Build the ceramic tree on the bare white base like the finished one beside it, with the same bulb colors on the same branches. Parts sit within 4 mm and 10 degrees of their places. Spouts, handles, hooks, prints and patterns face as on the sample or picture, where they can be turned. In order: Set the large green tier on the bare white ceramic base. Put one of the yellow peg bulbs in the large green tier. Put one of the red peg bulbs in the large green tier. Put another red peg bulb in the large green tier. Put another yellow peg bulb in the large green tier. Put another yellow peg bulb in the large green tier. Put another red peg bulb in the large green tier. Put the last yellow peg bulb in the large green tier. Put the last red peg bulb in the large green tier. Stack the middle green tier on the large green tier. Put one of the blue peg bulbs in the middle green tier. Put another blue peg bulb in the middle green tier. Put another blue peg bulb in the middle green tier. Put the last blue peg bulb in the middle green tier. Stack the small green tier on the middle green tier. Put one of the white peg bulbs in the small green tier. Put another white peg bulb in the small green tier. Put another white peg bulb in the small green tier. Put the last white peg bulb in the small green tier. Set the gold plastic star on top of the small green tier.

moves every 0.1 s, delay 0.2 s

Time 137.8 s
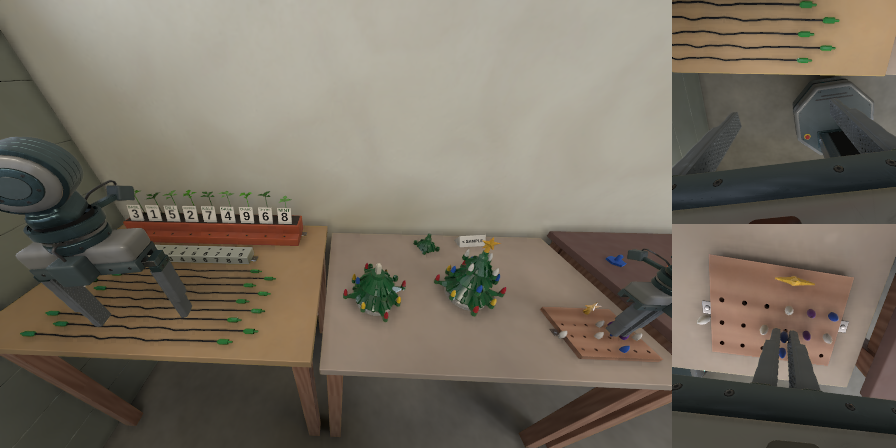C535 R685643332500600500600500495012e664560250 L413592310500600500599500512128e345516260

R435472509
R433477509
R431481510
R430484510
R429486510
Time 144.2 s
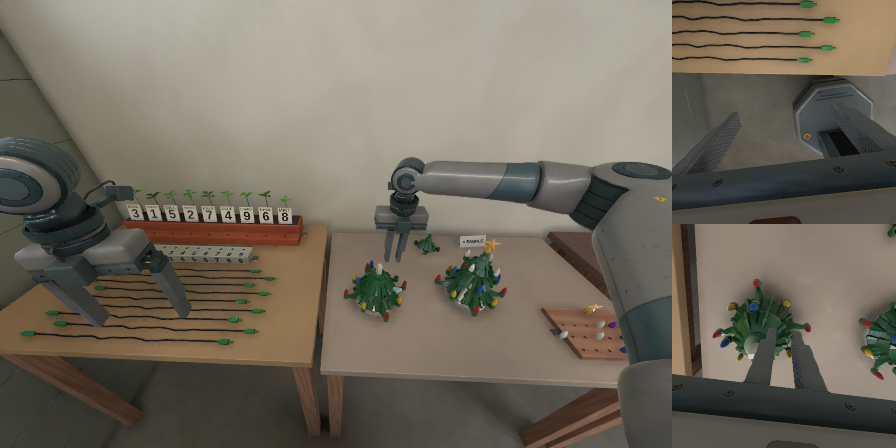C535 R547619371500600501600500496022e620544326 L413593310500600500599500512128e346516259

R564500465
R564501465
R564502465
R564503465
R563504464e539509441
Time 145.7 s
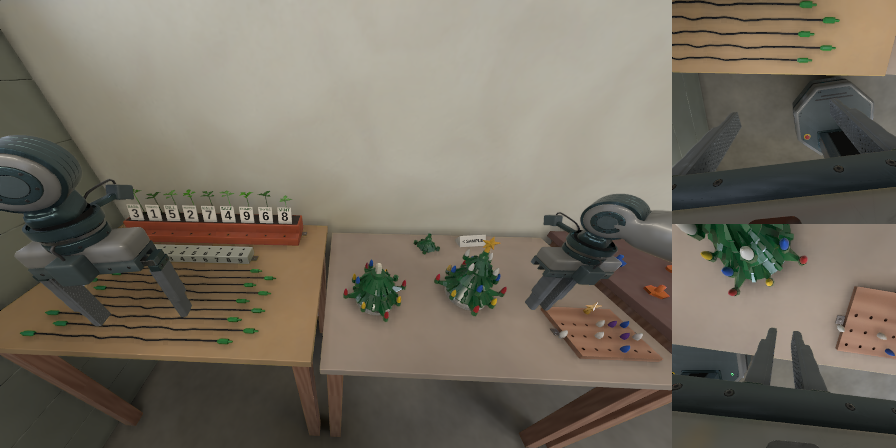C535 R631624335499600500600501496022e664558256 L413592310500600500599500512128e345516260

R570511485
R569512485e501507477 Le499500501
R568514485e501506482
R567517485e500505486
R566523485e500504492
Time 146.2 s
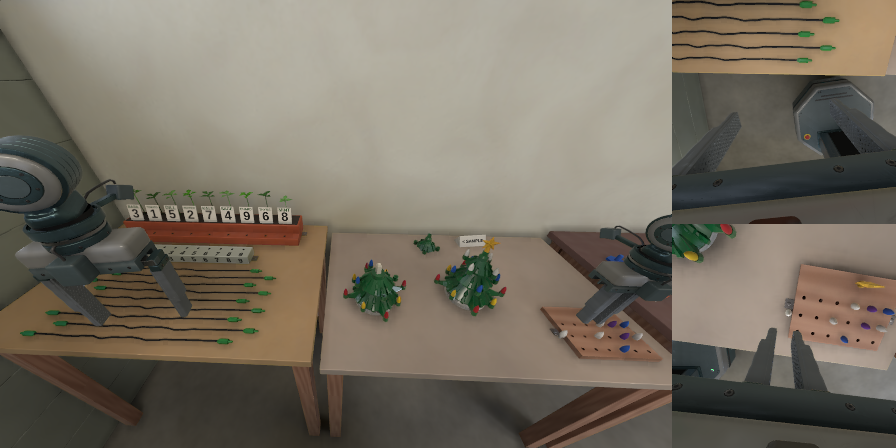C535 R661630328499600500600501496022e665561243 L413592310500600500599500512128e345516260

R562528486
R551536489
R538542492
R522540496
R510532498
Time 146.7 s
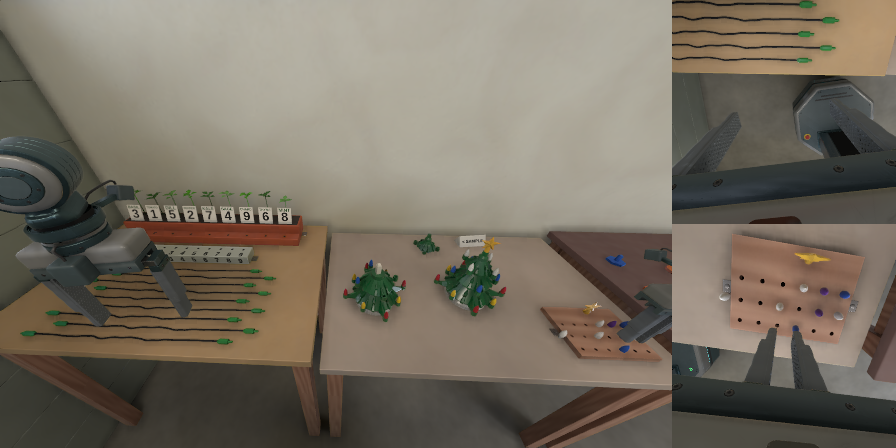C535 R685643323499600500600501496022e665562242 L413592310500600500599500512128e345516260

R502519499
hold
hold
hold
hold
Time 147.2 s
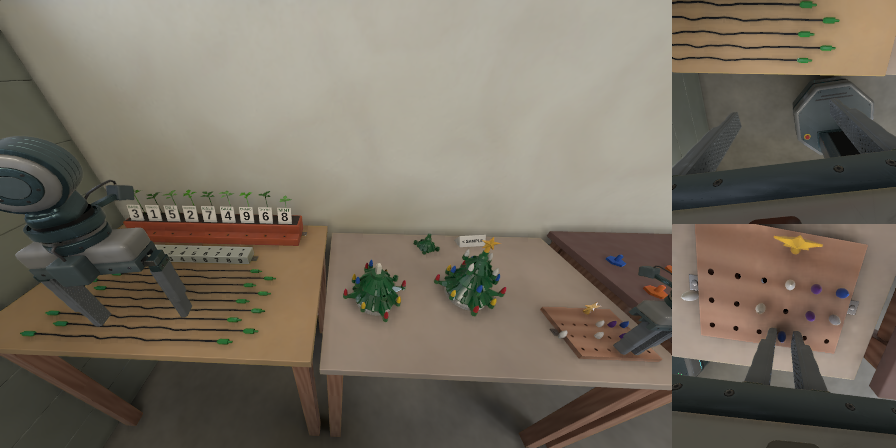C535 R688652323500600500600500496022e665562244 L413593310500600500599500512128e345516260

hold
hold
R497498500
hold
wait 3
R499499499500501500489
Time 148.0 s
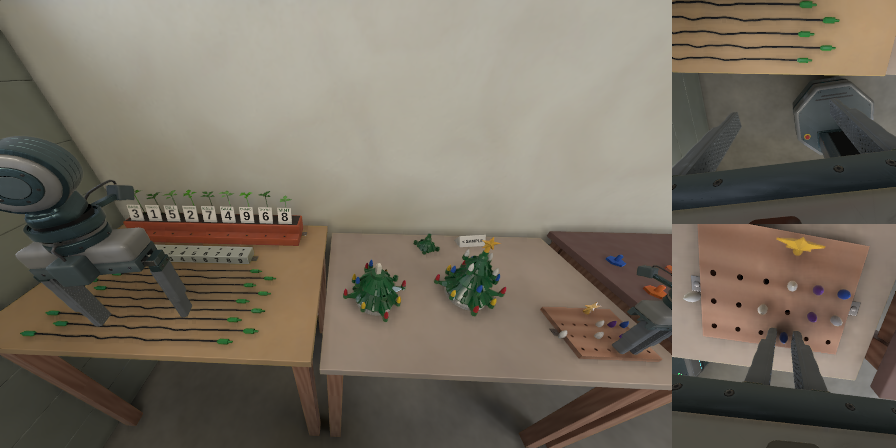C535 R687652323500600500600500496022e665562244 L413593310500600500599500512128e345516260

hold
hold
hold
R499492499
R498482499
R487473502
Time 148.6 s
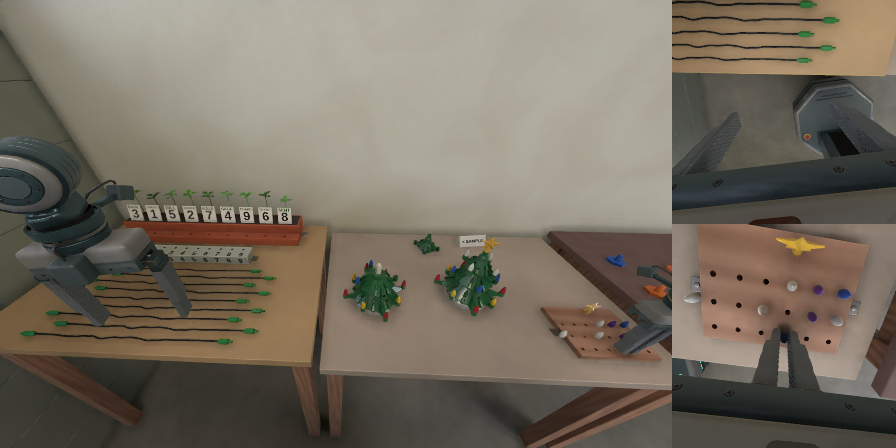C535 R687652323500600500600500495011e665562244 L413593310500600500599500512128e345516260

R470472505e500501495
R452475508e500502498
R441480510e500501502
R435483511e500499506
R433486511e500497510
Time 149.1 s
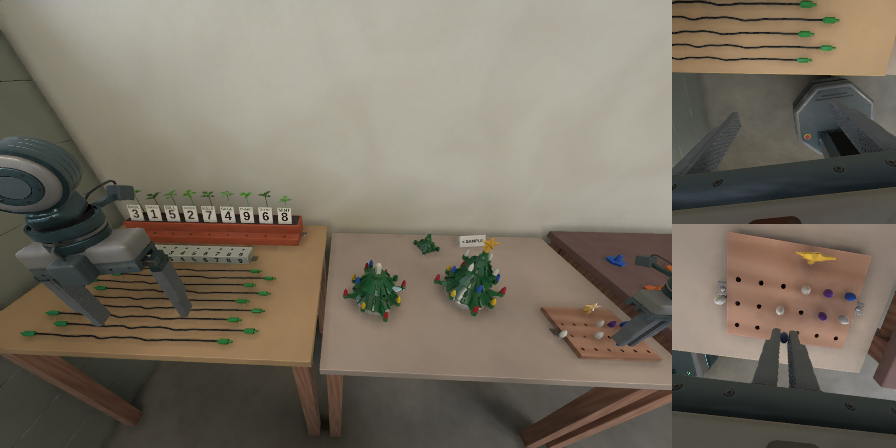C535 R677643325500600500600500495011e665562242 L413593310500600500599500512128e345516260

R432488511e499497516
R431488511e499496521
R431489511
R431490511
R431490511
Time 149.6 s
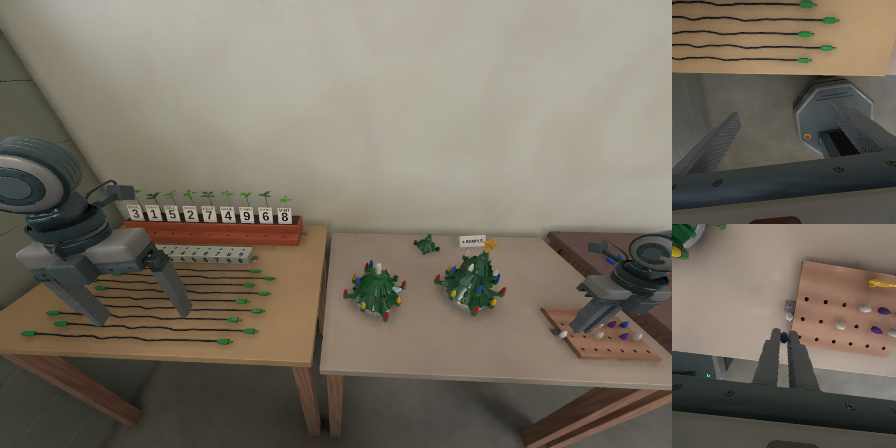C535 R649637330501600500600499495011e664561248 L413593310500600500599500512128e345516260

R431491511
R432491511
R432491511
R432491511
R431491511
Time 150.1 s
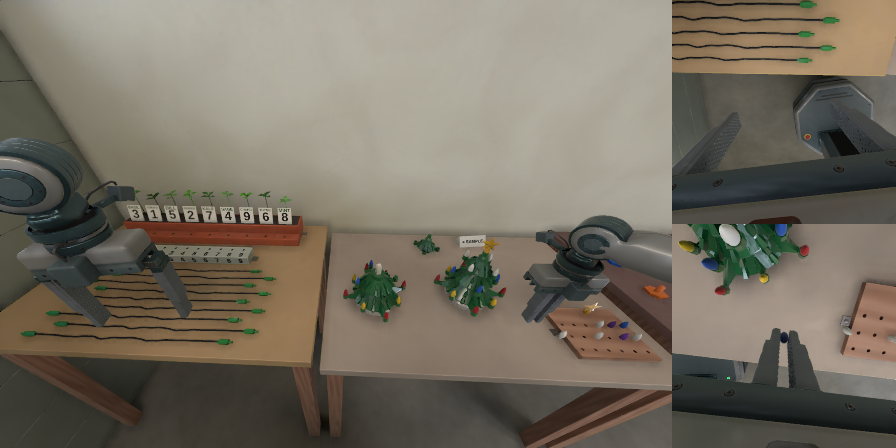C535 R620634335501600500600499495011e662557264 L413593310500600500599500512128e345516260

R431491512e479487557
R432491512e475486559
R432491511e471483559
R432492511
R432492511
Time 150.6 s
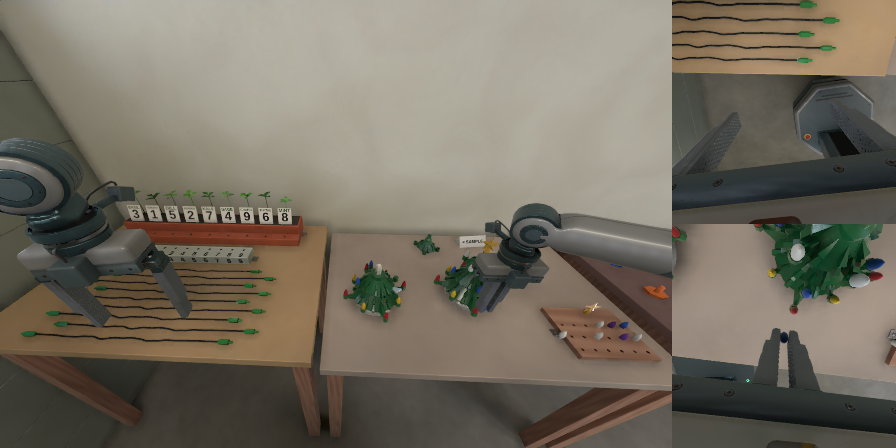C535 R591631341501600500600499495011e653552288 L413593310500600500599500512128e345516260

R432491511
R432491511
R432491511e453490553
R433491511e449487550
R433491511
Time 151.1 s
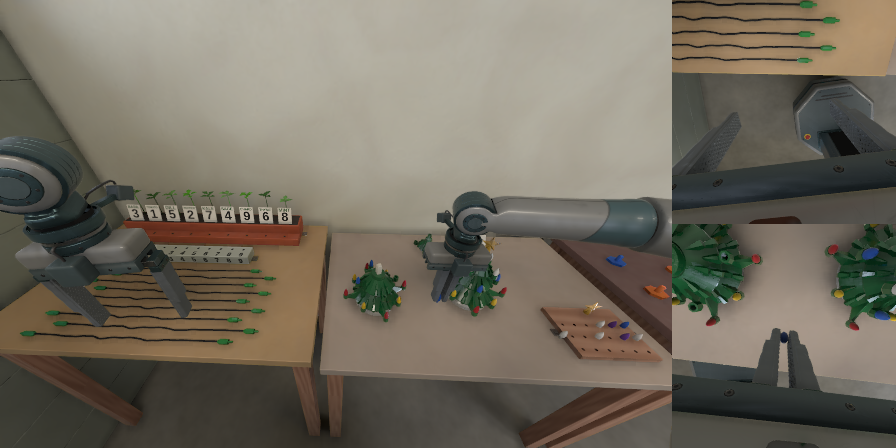C535 R562627346501600500600499495011e636547313 L413593310500600500599500512128e345516259

R439492510
R450493508
R466496504
R483497502
R494499500
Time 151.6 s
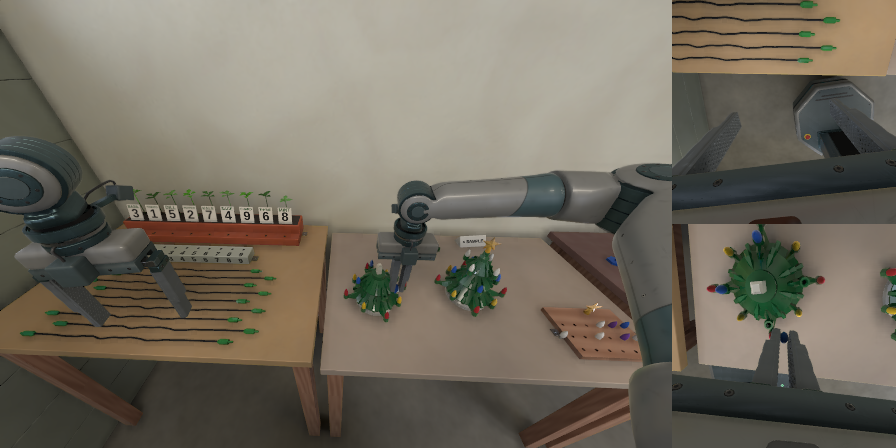C535 R537624350501600500600499495011e616543329 L413593310500600500599500512128e346516259

hold
hold
hold
hold
hold
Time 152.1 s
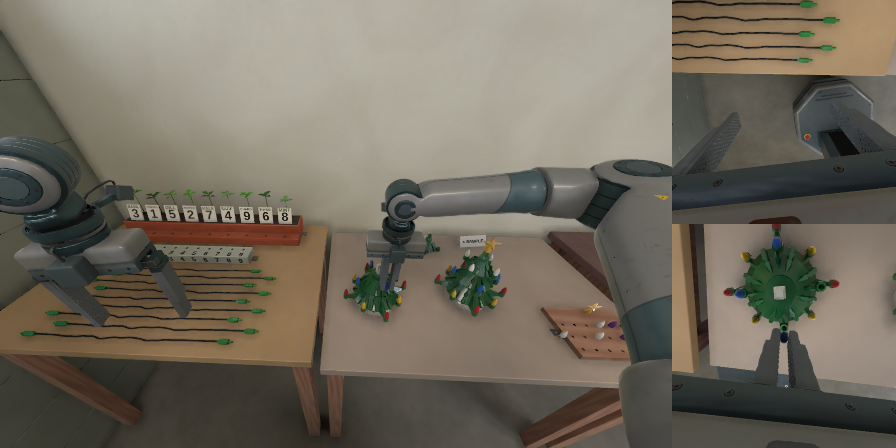C535 R534624351500600500600500495011e615543330 L413593310500600500599500512128e346516259

R502499499
hold
R502500499
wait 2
R501506498
R500512498
